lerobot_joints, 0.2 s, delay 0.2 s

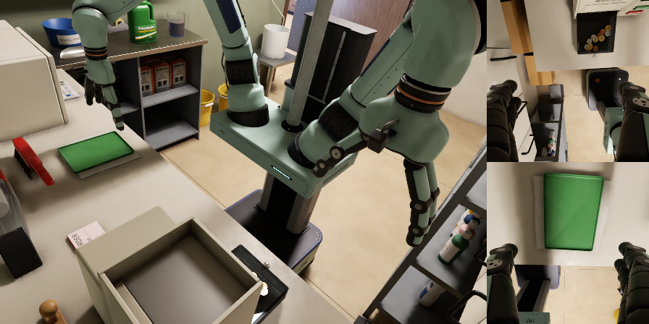R joints -34 28 -50 99 -17 68 61, 564 -327 154, 0 0 -100, -4 -100 0, 152, tips 0 -92 176, 15 91 178, -15 90 178. L joints 1 8 -14 75 -54 111 38, 490 478 363, 0 0 -100, 0 -100 0, 152, tips 0 92 177, 15 -91 178, -15 -91 178. Torso joints 474. Camera 929 564 706, -61 -50 -62, -70 70 12
{"right_j1.pos": -33.6, "right_j2.pos": 27.8, "right_j3.pos": -49.8, "right_j4.pos": 98.7, "right_j5.pos": -17.4, "right_j6.pos": 68.5, "right_j7.pos": 60.7, "right_grip.pos": 100, "right_thumb_x.pos": 0.0, "right_thumb_y.pos": -92.0, "right_thumb_z.pos": 176.3, "right_index_x.pos": 15.2, "right_index_y.pos": 90.7, "right_index_z.pos": 177.9, "right_middle_x.pos": -15.2, "right_middle_y.pos": 90.4, "right_middle_z.pos": 178.0, "left_j1.pos": 1.3, "left_j2.pos": 8.2, "left_j3.pos": -13.6, "left_j4.pos": 75.4, "left_j5.pos": -53.7, "left_j6.pos": 111.3, "left_j7.pos": 37.8, "left_grip.pos": 100, "left_thumb_x.pos": 0.0, "left_thumb_y.pos": 92.0, "left_thumb_z.pos": 176.6, "left_index_x.pos": 15.2, "left_index_y.pos": -90.6, "left_index_z.pos": 178.0, "left_middle_x.pos": -15.2, "left_middle_y.pos": -90.6, "left_middle_z.pos": 178.0, "t1.pos": 474.5}

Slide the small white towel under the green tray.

{"done": true}
